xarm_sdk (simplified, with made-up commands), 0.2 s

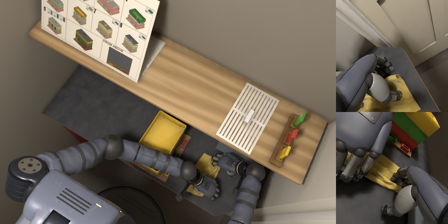R 504 -292 736, -1 -2 -100, 10 99 -2, 67, tips 15 8 124, 21 87 125, 4 92 124, -13 86 121, -28 88 110. L 369 -268 736, 0 -1 -100, -4 100 -1, 55, tips 15 -11 124, 21 -82 125, 4 -81 126, -13 -82 122, -28 -84 110. Base. Camera 160 -166 2115, 31 16 -94, 51 -86 3
right.set_servo_cartesian([503.8, -291.6, 736.1, -178.6, -0.2, 174.3])
right.set_gripper_position(593)
right.move_thumb(14.5, 7.6, 124.3)
right.move_index(20.8, 87.4, 125.1)
right.move_middle(3.6, 91.6, 124.4)
right.move_ring(-12.6, 86.4, 121.4)
right.move_little(-27.9, 88.0, 109.5)
left.set_servo_cartesian([368.8, -268.2, 735.6, -179.2, -0.2, -177.5])
left.set_gripper_position(490)
left.move_thumb(14.7, -11.2, 124.2)
left.move_index(20.9, -81.5, 125.4)
left.move_middle(4.1, -81.5, 125.5)
left.move_ring(-12.6, -81.6, 121.5)
left.move_little(-28.0, -83.6, 109.6)
base.move(0.0, 0.0, 0.0)

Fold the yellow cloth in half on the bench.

right.set_servo_cartesian([503.8, -290.8, 734.0, -178.6, -0.3, 174.3])
right.set_gripper_position(569)
right.move_thumb(14.6, 7.7, 124.3)
right.move_index(20.8, 84.4, 125.1)
right.move_middle(3.6, 88.6, 125.4)
right.move_ring(-12.6, 86.5, 121.3)
right.move_little(-27.8, 88.0, 109.5)
left.set_servo_cartesian([369.1, -267.1, 733.5, -179.1, -0.2, -177.5])
left.set_gripper_position(514)
left.move_thumb(15.7, -9.2, 124.2)
left.move_index(21.0, -81.6, 125.7)
left.move_middle(3.8, -82.1, 125.2)
left.move_ring(-12.6, -81.7, 121.5)
left.move_little(-27.9, -83.8, 109.6)
